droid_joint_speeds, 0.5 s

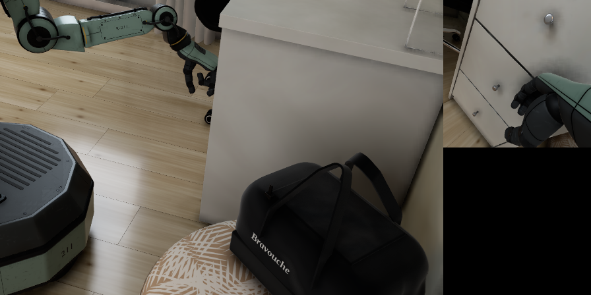R joints 38 11 88 -16 -63 26, 520 -383 429, 1 -3 -100, 49 -87 3, 37, tips 19 27 149, 31 85 150, 9 81 150, -13 48 80. Torso joints 320. Camera -809 -1072 1271, 75 33 -58, 48 -87 11

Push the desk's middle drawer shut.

[-0.12, -0.17, 0.29, -0.06, -0.14, 0.09, 0.29, 0.000, -0.026, -0.001, 0.000, 0.026, 0.000, -0.003, 0.040, -0.010, 0.000, 0.000, 0.000, 0.000]
